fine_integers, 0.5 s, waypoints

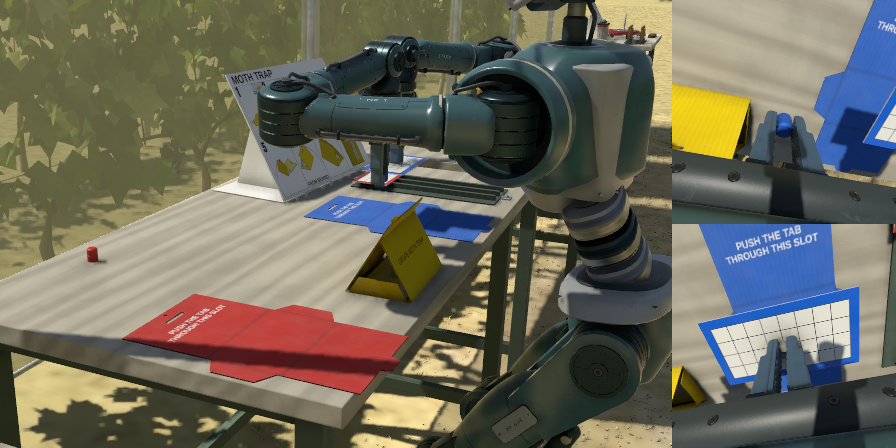R 398 -127 128, -1 0 -100, 14 -99 0, 8. L 342 49 132, 0 0 -100, 14 -99 0, 17. Base. Camera -351 1338 503, 49 -81 -30, -85 -52 2
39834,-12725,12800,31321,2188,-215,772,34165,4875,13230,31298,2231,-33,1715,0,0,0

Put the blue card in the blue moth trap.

38243,-13288,6131,31355,2213,-166,0,34218,4889,13225,31274,2017,76,56,-28,-24,2
